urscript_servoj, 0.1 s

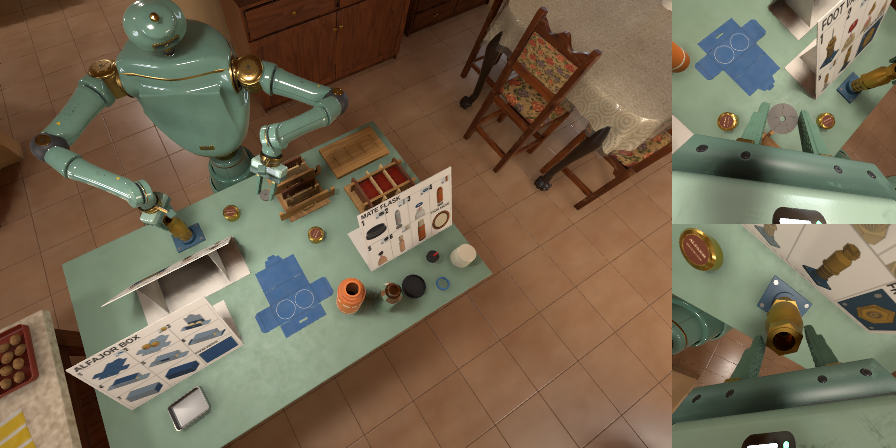R joints 99 27 -106 95 -114 90 -34, 476 -111 188, -1 0 -100, 96 -27 -1, 56. L joints 71 72 -55 127 -126 86 -3, 460 270 320, 47 -28 -83, -50 -86 1, 41. Torso joints 377. Base. Camera 1009 459 1303, -39 4 -92, 7 100 2
servoj([1.7264, 0.4669, -1.8491, 1.6581, -1.9923, 1.5761, -0.5915]) # right
rq_move(125) # right
servoj([1.2446, 1.2634, -0.9610, 2.2079, -2.1933, 1.5055, -0.0486]) # left
rq_move(160) # left
set_torso([0.377])
set_base([0.000, 0.000, 0.0000])

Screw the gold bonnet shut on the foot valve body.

servoj([1.7628, 0.4532, -1.8990, 1.6490, -1.9348, 1.5308, -1.1146]) # right
rq_move(173) # left
